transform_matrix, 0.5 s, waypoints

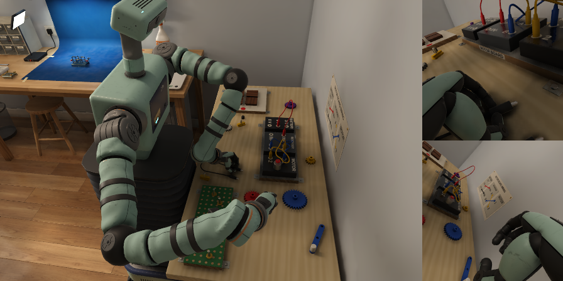R 483 -360 251, 15 26 -95, 48 82 30, 14, tips 14 21 90, 14 58 91, 5 37 63. L 363 32 1, 48 -14 -87, -28 -96 0, 2, tips 15 -27 90, 15 -48 92, 5 -36 57. Base. Camera 460 -849 907, -17 75 -64, 98 17 -6
right matrix: -0.864 0.481 0.151 0.483 0.504 0.825 0.257 -0.360 -0.001 0.298 -0.955 0.251; gripper: 0.014; thumb: 0.014 0.021 0.090; index: 0.014 0.058 0.091; middle: 0.005 0.037 0.063
left matrix: 0.834 -0.276 0.478 0.363 -0.238 -0.961 -0.140 0.032 0.498 0.003 -0.867 0.001; gripper: 0.002; thumb: 0.015 -0.027 0.090; index: 0.015 -0.048 0.092; middle: 0.005 -0.036 0.057
base: 0.000 0.000 0.000

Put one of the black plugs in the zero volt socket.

right matrix: -0.864 0.481 0.151 0.482 0.504 0.825 0.256 -0.360 -0.001 0.298 -0.955 0.251; thumb: 0.014 0.020 0.090
left matrix: 0.882 -0.135 0.452 0.362 -0.064 -0.984 -0.169 0.025 0.468 0.120 -0.876 0.074; gripper: 0.000; thumb: 0.015 -0.034 0.087; index: 0.016 -0.040 0.089; middle: 0.005 -0.037 0.053
